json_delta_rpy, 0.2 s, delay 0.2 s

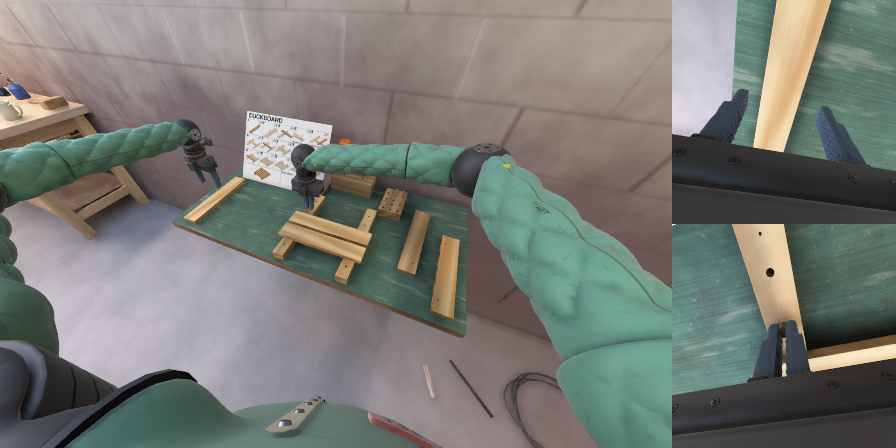R 785 246 53, 0 -1 -100, -21 -98 1, 6. L 808 675 92, 1 0 -100, -21 -98 0, 74. Base. Head 11 45. Camera 144 23 640, 68 12 -72, 18 -98 0

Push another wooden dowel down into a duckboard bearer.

{"right": {"position": {"x": 0.1, "y": -0.3, "z": 2.8}, "grip": 0.19}, "left": {"position": {"x": -0.3, "y": -0.1, "z": 0.4}}}
